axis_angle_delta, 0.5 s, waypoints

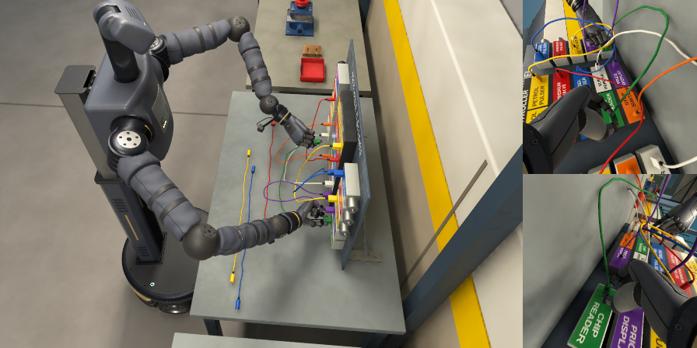R 661 -224 75, 90 -7 -44, 5 100 -6, 4, tips 17 34 124, 16 61 126, 6 45 63, -10 43 56, -22 42 51. L 641 81 150, 81 16 -57, -19 98 0, 6, tips 15 -32 124, 16 -60 125, 6 -45 62, -10 -42 56, -22 -42 51. Base. Camera 435 -960 1260, 0 62 -78, 100 -1 0

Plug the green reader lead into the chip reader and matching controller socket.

right position: 0.5 -0.1 0.1; rotation: -0.03 -0.65 -0.76 0.3; gripper: 0.0; thumb: 0.2 3.5 -1.7; index: 0.7 -3.6 -1.9; middle: 0.0 0.0 0.0; ring: -0.1 0.0 0.0; little: 0.0 0.0 0.0
left position: 2.7 0.0 -0.6; rotation: -0.02 0.02 -1.00 15.5; gripper: 0.0; thumb: 0.1 -1.5 -0.5; index: 0.2 1.3 -0.5; middle: 0.0 0.0 0.0; ring: 0.0 0.0 0.0; little: 0.1 0.0 0.0
base: 0.0 0.0 0.0
